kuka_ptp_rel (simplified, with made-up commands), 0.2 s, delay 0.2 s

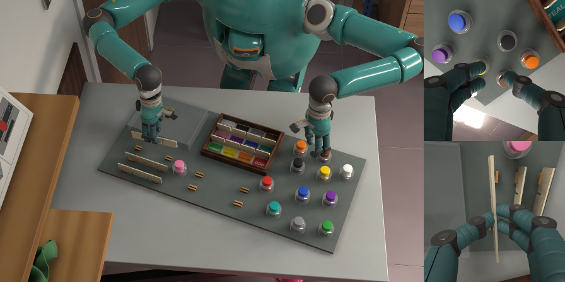R joints 103 49 -65 94 85 -93 57, 540 -90 99, 7 1 -100, 98 16 7, 0, tips 0 -6 144, 12 7 146, -12 7 146. L joints 76 100 -42 121 -76 91 -87, 407 352 147, 0 0 -100, -66 -75 0, 22, tips 0 20 145, 12 -19 147, -12 -19 147. Torso joints 408. Base. Camera 1479 630 1577, -53 -30 -79, -45 89 -3

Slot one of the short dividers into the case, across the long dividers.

R: PTP_REL {A1 0.78, A2 -2.98, A3 0.01, A4 0.70, A5 -0.01, A6 -0.25, A7 -3.74}
L: PTP_REL {A1 -0.04, A2 0.02, A3 -0.02, A4 0.00, A5 -0.01, A6 -0.05, A7 -0.03}
L: GRIP(22.4)
